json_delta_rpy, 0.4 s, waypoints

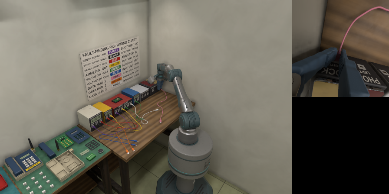R 623 -418 49, 6 4 -100, 1 100 4, 11. Base. Camera -512 1146 1087, 56 -66 -51, -77 -64 -1

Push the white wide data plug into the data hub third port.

{"arm": {"position": {"x": 1.1, "y": 3.1, "z": -1.1}, "rotation": {"roll": -0.2, "pitch": -0.2, "yaw": 0.2}, "grip": 0.29}, "base": {"forward": 0.1, "left": 0.0, "turn_left": 0.0}}
